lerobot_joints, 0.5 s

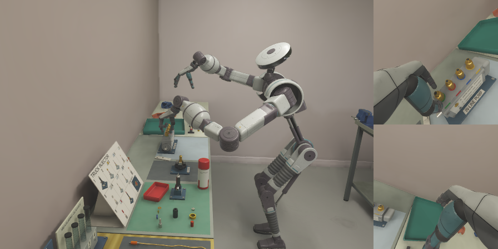R joints 121 53 -70 110 65 -97 63, 744 -250 407, 0 0 -100, 97 -23 0, 119, tips 21 -14 152, 30 130 154, 6 130 155. L joints 85 35 -50 97 46 -79 30, 840 124 156, 0 1 -100, -96 28 0, 23, tips 21 -28 153, 22 -89 155, 8 -54 92. Torso joints 438. Base. Camera 589 2071 834, 5 -95 -31, -100 -6 2
{"right_j1.pos": 121.5, "right_j2.pos": 53.4, "right_j3.pos": -70.3, "right_j4.pos": 109.6, "right_j5.pos": 65.3, "right_j6.pos": -96.5, "right_j7.pos": 63.4, "right_grip.pos": 100, "right_thumb_x.pos": 21.3, "right_thumb_y.pos": -13.6, "right_thumb_z.pos": 151.9, "right_index_x.pos": 29.9, "right_index_y.pos": 129.6, "right_index_z.pos": 153.6, "right_middle_x.pos": 5.8, "right_middle_y.pos": 130.3, "right_middle_z.pos": 154.5, "left_j1.pos": 85.3, "left_j2.pos": 35.0, "left_j3.pos": -50.3, "left_j4.pos": 96.7, "left_j5.pos": 46.2, "left_j6.pos": -79.1, "left_j7.pos": 29.5, "left_grip.pos": 19, "left_thumb_x.pos": 21.3, "left_thumb_y.pos": -27.7, "left_thumb_z.pos": 153.1, "left_index_x.pos": 22.1, "left_index_y.pos": -88.6, "left_index_z.pos": 154.9, "left_middle_x.pos": 8.2, "left_middle_y.pos": -53.9, "left_middle_z.pos": 92.0, "t1.pos": 438.3, "forward.pos": 0.0, "left.pos": 0.0, "turn_left.pos": 0.0}

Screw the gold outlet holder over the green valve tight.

{"right_j1.pos": 121.6, "right_j2.pos": 53.3, "right_j3.pos": -70.2, "right_j4.pos": 109.6, "right_j5.pos": 65.4, "right_j6.pos": -96.6, "right_j7.pos": 63.4, "right_grip.pos": 100, "right_thumb_x.pos": 21.2, "right_thumb_y.pos": -13.5, "right_thumb_z.pos": 151.9, "right_index_x.pos": 30.0, "right_index_y.pos": 129.5, "right_index_z.pos": 153.6, "right_middle_x.pos": 5.7, "right_middle_y.pos": 130.2, "right_middle_z.pos": 154.5, "left_j1.pos": 89.2, "left_j2.pos": 36.3, "left_j3.pos": -48.2, "left_j4.pos": 102.9, "left_j5.pos": 47.7, "left_j6.pos": -88.1, "left_j7.pos": 35.9, "left_grip.pos": 19, "left_thumb_x.pos": 21.1, "left_thumb_y.pos": -27.9, "left_thumb_z.pos": 153.1, "left_index_x.pos": 22.2, "left_index_y.pos": -88.6, "left_index_z.pos": 154.0, "left_middle_x.pos": 8.0, "left_middle_y.pos": -54.0, "left_middle_z.pos": 92.4, "t1.pos": 437.6, "forward.pos": -0.1, "left.pos": 0.1, "turn_left.pos": 0.0}
